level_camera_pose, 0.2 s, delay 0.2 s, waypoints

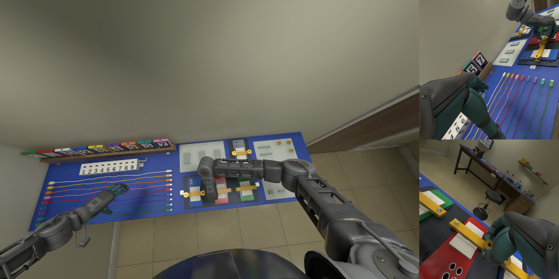R 17 822 12, 0 100 0, 18 0 -98, 19, tips 18 30 123, 24 64 124, 6 65 123, -10 40 63. L -423 708 -27, 0 100 0, -44 0 -90, 96, tips 15 12 123, 21 -106 124, 4 -106 125, -13 -107 122. Base. Head -9 69. Camera 864, 0 93 36, 100 0 0
R504706253500600500518500402019t500500500i500500500m500500500r500500500 L394677243500600500456500410096t500500500i500500500m500500500r500500500 B500500500 E500500

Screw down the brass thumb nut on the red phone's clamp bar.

R504705253499600500588500452032t496494502i500507502m500504502r500500504 E499500
